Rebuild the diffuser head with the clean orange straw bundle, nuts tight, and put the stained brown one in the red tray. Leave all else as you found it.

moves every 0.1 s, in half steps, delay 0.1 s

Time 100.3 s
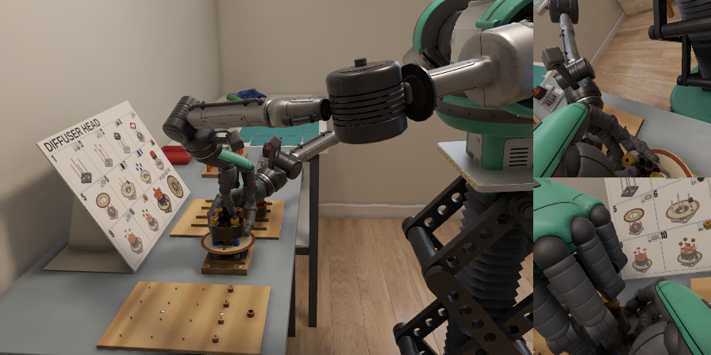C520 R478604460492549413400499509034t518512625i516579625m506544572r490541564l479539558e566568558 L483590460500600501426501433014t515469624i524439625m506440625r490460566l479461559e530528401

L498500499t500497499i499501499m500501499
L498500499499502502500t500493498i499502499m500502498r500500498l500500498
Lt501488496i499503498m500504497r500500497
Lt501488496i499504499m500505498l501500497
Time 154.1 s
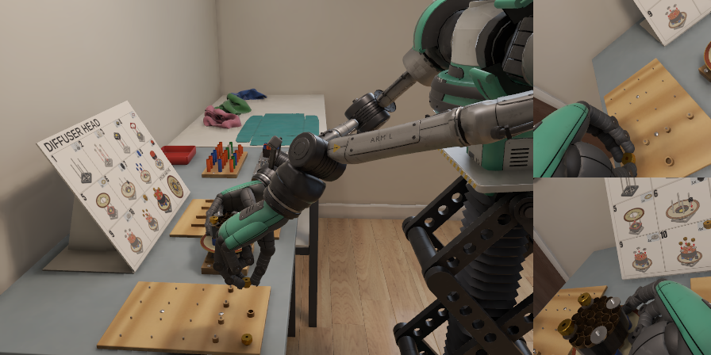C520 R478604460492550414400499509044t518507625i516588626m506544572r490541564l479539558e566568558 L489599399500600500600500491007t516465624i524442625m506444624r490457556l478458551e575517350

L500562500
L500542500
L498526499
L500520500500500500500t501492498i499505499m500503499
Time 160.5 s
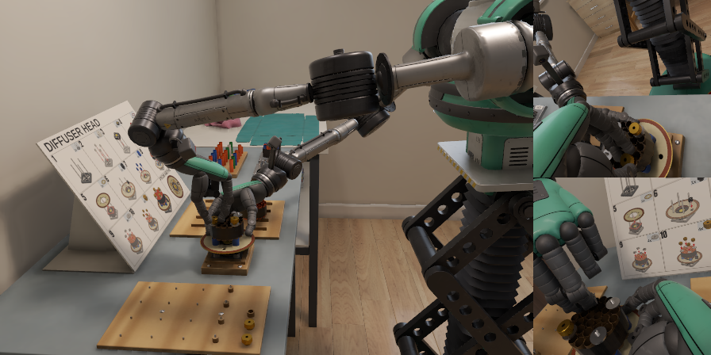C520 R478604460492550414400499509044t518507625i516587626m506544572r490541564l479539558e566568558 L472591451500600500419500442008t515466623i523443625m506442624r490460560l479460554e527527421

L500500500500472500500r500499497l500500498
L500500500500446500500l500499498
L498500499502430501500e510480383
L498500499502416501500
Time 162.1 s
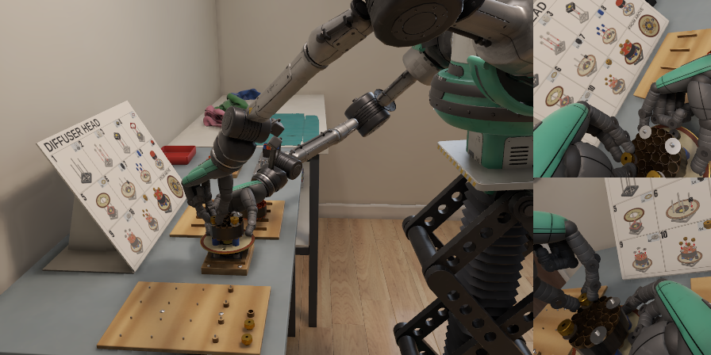C520 R478604460492549413400499509044t518507625i516588626m506544572r490541564l479539558e566567558 L472591451500600500581500441007t515465623i524442625m506443624r490458556l478458551e538495385

L498500499500452500500e500542479
Re498496499 L497500500499434502500e495554488
L497500500500404500500
L497500500500384500500
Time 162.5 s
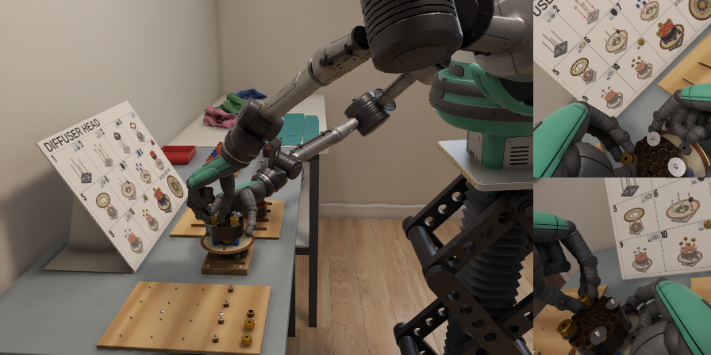C520 R478604460492550414400499509044t518507625i516588626m506544572r490541564l479539558e566567558 L472591451500600500600500490007t515465623i524442625m506443624r490458556l478458551e537505383

L497500500499378502500i498507497m500503499r500499500e461514580
L497500500499378502500
L497500500497376500500e466524602
L498500499498376499500
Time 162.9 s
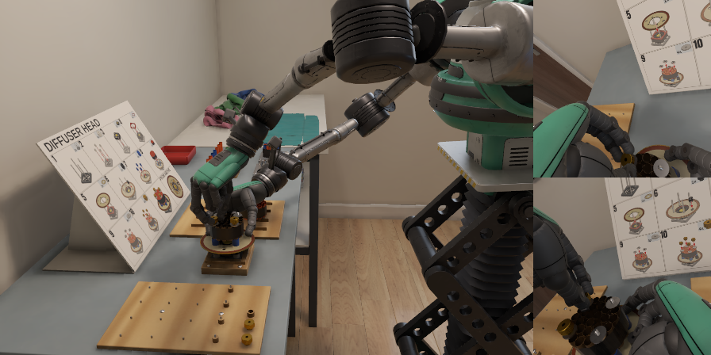C520 R478604460492550414400499509044t518507625i516588626m506544572r490541564l479539558e566568558 L471591451499600501579500561008t515466624i523443624m506443624r490457556l478458551e531508395

L500500500498378499500t502488496i499506498e483532598
L500500500500378500500
L500500500500378500500e497542594
L500500500500390500500
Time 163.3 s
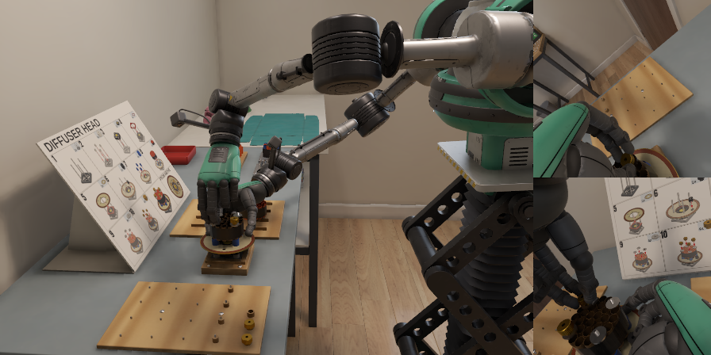C520 R478604460492550414400499509044t518507625i516588626m506544572r490541564l479539558e566568558 L472591451500600500493500600008t514465624i523443624m506443624r490457556l478458551e526518419

L500500500500408500500
L500500500500422500500
L500500500500438500500t502493498i499504499m500502499
Lt500499500i500501500m500501500
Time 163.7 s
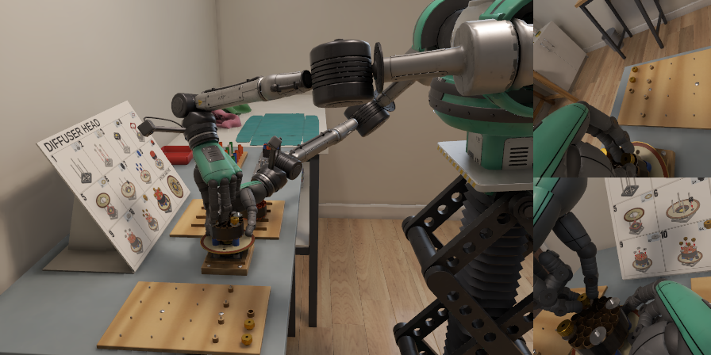C520 R478604460492550414400499509044t518507625i516587626m506544572r490541564l479539558e566568558 L472591451500600500443500582008t515465623i523442625m506443624r490457556l478458551e528524431

L500500500500508500500t500501500i500499500m500499500
L498500499500552500500t499502500i500499500m500498500
L498500499500580500500t499502500i500498500m500497500
L497500497500600500500t500502500i500498500m500497500
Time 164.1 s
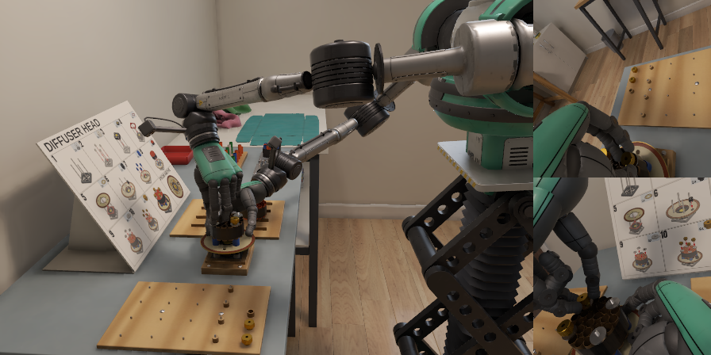C520 R478604460492550414400499509044t518507625i516587626m506544572r490541564l479539558e566567558 L472591451500600499463501593012t515468624i523440625m506441624r490457556l478458551e527523427

L498500499500612500500t500502500i500498499m500497500e493450415
L498500499501620498500
L501500498501622498500i500498500m500497500r500500503l500501501e509450406
L501500498501622498500t500501501i500498501m500497501r500500504l500502505
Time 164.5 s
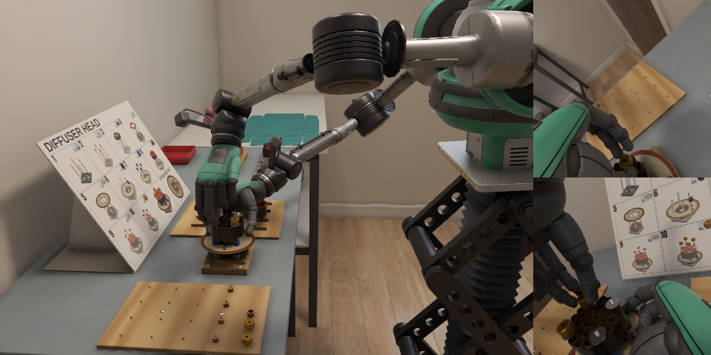C520 R478604460492549413400499509044t518507625i516587626m506544572r490541564l479539558e566568558 L471591451500600500544500590017t515469624i524438624m506438624r490457556l478459551e527513408

L503500500500620500500e523462407
L502500501500620500500t500501500r500500502l501501504
L502500501501622498500r500500502e537478406
L500500500501620498500i500499500l501500502
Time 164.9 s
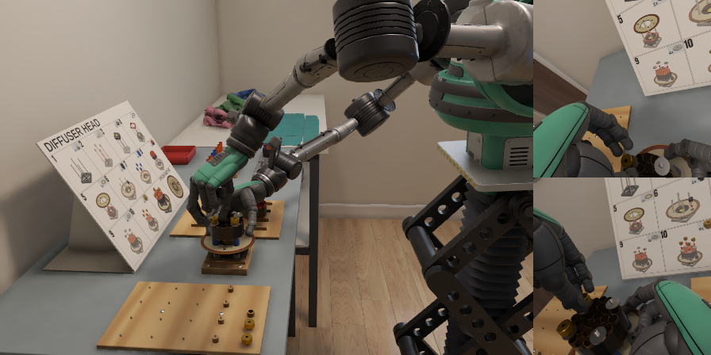C520 R478604460492550414400499509044t518507625i516588626m506544572r490541564l479539558e566568558 L472591451500600499597500525020t514471624i524436625m506436625r490457560l478461556e533507389

L500500500501616498500r500503504e537488432
L498498499502598501500r500502504l500500502
Re500498497 L497498497502576501500m501500500l500500502e514478483
L498500499501560498500r500500502
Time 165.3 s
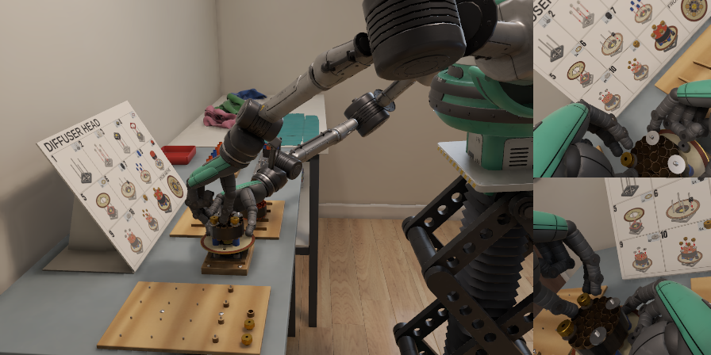C520 R478604460492550414400499509044t518507625i516587626m506544572r490541564l479539558e566568558 L472591451500600499590499456020t514471624i524435625m506436625r490459565l478461558e539504380

L496498502501554498500l500500501
L496500502502554501500r500501501e504528485
L497500500502556501500e508560475
L498500499500558500500l501500501e505582478
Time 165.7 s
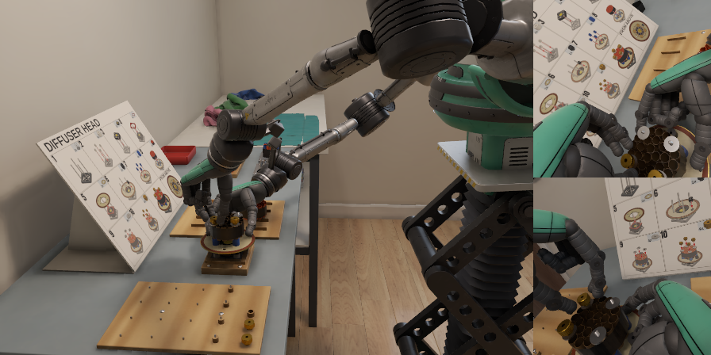C520 R478604460492550414400499509044t518507625i516587626m506544572r490541564l479539558e566567558 L472591451500600499566500425020t514471624i524435625m507436625r490460566l478461559e540508378

L498502499500560500500e503582490
L500504500500568500500e498582506
L497498500500586500500e490576531
L500502500500602500500
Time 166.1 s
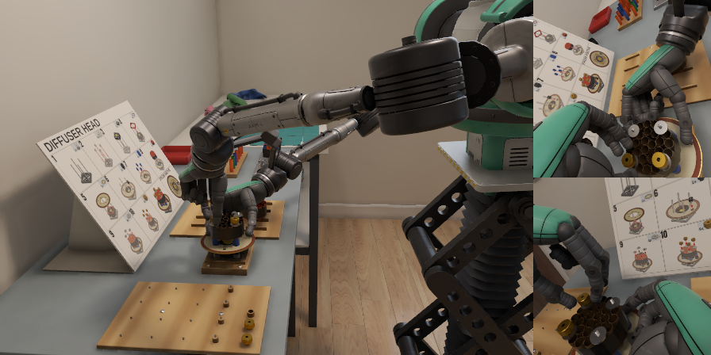C520 R478604460492550414400499509044t518506625i516587626m506544572r490541564l479539558e566568558 L471591451500600499522499402020t514471624i524435625m507436625r490460566l479461560e539525379

L502500501500614500500
L500498503500618500500t501498500i500502500m500503500
L500498503500604500500t501496500i500504500m500505500
L497498503500584500500i500504500m500505500
